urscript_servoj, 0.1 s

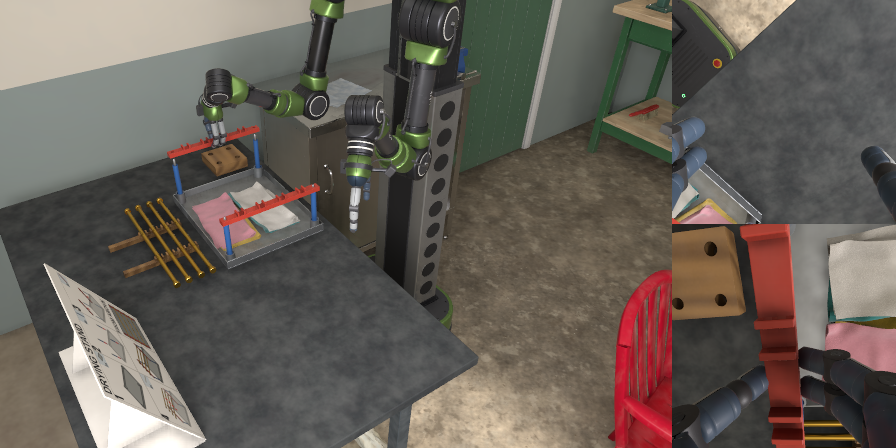R joints -4 7 114 -50 -114 -110, 480 -284 987, 0 -8 -100, 0 100 -8, 17, tips 0 -17 145, 12 17 147, -12 17 146. L joints 21 2 140 -16 -104 -165, 404 374 1078, 0 0 -100, 71 71 0, 113, tips 0 66 146, 12 -64 146, -12 -64 147. Torso joints 688. Base. Camera 1105 1302 1918, -45 -66 -61, -82 57 0
servoj([-0.0642, 0.1254, 1.9820, -0.8740, -1.9831, -1.9210]) # right
rq_move(221) # right
set_thumb([0.000, -0.017, 0.145]) # right
set_index([0.012, 0.017, 0.147]) # right
set_middle([-0.012, 0.017, 0.146]) # right
servoj([0.3611, 0.0290, 2.4465, -0.2766, -1.8103, -2.8794]) # left
rq_move(27) # left
set_thumb([0.000, 0.066, 0.146]) # left
set_index([0.012, -0.064, 0.146]) # left
set_middle([-0.012, -0.064, 0.147]) # left
set_torso([0.688])
set_base([0.000, 0.000, 0.0000])

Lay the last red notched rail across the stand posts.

servoj([-0.0665, 0.1317, 1.9689, -0.8762, -1.9924, -1.9218]) # right
rq_move(251) # right
set_thumb([0.000, -0.001, 0.138]) # right
set_index([0.012, 0.001, 0.140]) # right
set_middle([-0.012, 0.001, 0.140]) # right
set_thumb([0.000, 0.065, 0.146]) # left
set_base([0.000, 0.000, 0.0001])
